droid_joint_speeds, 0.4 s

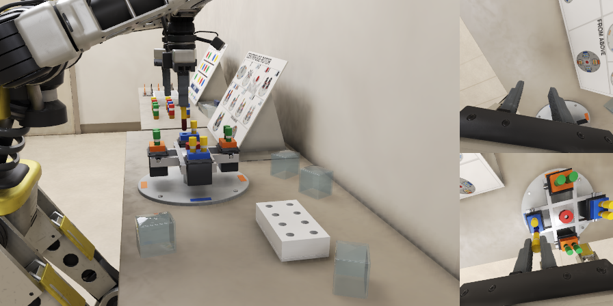R joints 112 -7 -98 89 -67 80 -87, 328 118 183, 0 0 -100, -1 -100 0, 15. L joints 115 82 -105 125 -81 96 -82, 329 333 171, 0 0 -100, 82 -57 0, 46. Torso joints 331. Base. Camera 225 -960 367, 19 94 -28, 98 -20 0

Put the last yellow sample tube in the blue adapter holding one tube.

[-0.06, -0.01, -0.06, 0.02, -0.06, -0.06, 0.02, 1.00, 0.00, 0.00, 0.00, 0.00, 0.00, 0.00, 0.00, 0.58, 0.000, 0.000, 0.000, 0.000]
